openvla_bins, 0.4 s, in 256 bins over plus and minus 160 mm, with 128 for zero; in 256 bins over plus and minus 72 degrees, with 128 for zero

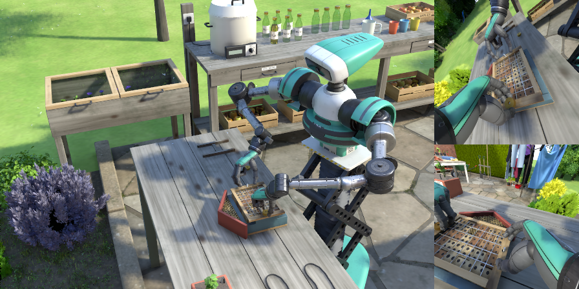R 127 162 1975, 12 99 2, -95 12 -28, 52, tips 16 13 124, 24 80 125, 6 80 125, -10 40 66, -21 39 60. L 188 259 1808, 3 86 51, 53 42 -74, 20, tips 17 -28 124, 24 -63 126, 6 -61 125, -10 -41 58, -21 -40 53. Base. Camera 1263, -4 -85 -52

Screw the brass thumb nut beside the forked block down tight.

128 128 128 128 128 128 143 128 128 128 128 128 128 128 128 128 128 128 128 128 128 128 128 128 129 131 181 160 13 127 128 128 128 128 128 128 128 128 128 127 127 128 127 126 128 128 128
